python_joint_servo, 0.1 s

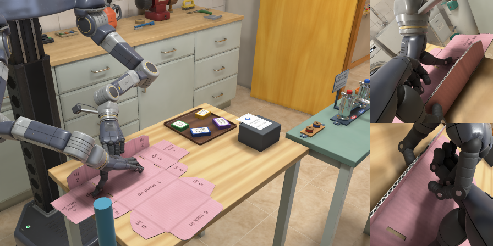R joints 32 57 -68 53 89 -75 -80, 558 -143 -3, 3 2 -100, 1 100 2, 96, tips 18 -37 105, 21 130 106, 8 131 108, -13 131 105, -30 124 84. L joints 13 50 -83 87 17 -49 48, 501 -125 42, 16 -22 -96, -80 54 -26, 25, tips 19 -17 108, 18 -68 107, 6 -44 74, -10 -40 66, -21 -39 59. Torso joints 558. Base. Camera 1305 -756 741, -53 70 -48, 79 61 1
right.servo_j([0.567, 1.001, -1.190, 0.932, 1.554, -1.310, -1.402])
right.gripper.move(0.096)
right.move_thumb(0.018, -0.037, 0.105)
right.move_index(0.021, 0.130, 0.106)
right.move_middle(0.008, 0.131, 0.108)
right.move_ring(-0.013, 0.131, 0.105)
right.move_little(-0.030, 0.124, 0.084)
left.servo_j([0.230, 0.867, -1.455, 1.514, 0.302, -0.863, 0.842])
left.gripper.move(0.025)
left.move_thumb(0.019, -0.017, 0.108)
left.move_index(0.018, -0.068, 0.107)
left.move_middle(0.006, -0.044, 0.074)
left.move_ring(-0.010, -0.040, 0.066)
left.move_little(-0.021, -0.039, 0.059)
torso.move(0.558)
base.move(0.000, 0.000, 0.000)

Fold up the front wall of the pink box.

right.servo_j([0.591, 0.971, -1.218, 0.977, 1.517, -1.288, -1.406])
right.move_thumb(0.018, -0.035, 0.106)
right.move_middle(0.009, 0.123, 0.113)
right.move_little(-0.031, 0.125, 0.083)
left.servo_j([0.280, 0.899, -1.438, 1.459, 0.352, -0.858, 0.808])
left.move_thumb(0.015, -0.020, 0.105)
left.move_index(0.016, -0.078, 0.108)
left.move_middle(0.006, -0.044, 0.075)
left.move_ring(-0.010, -0.040, 0.067)
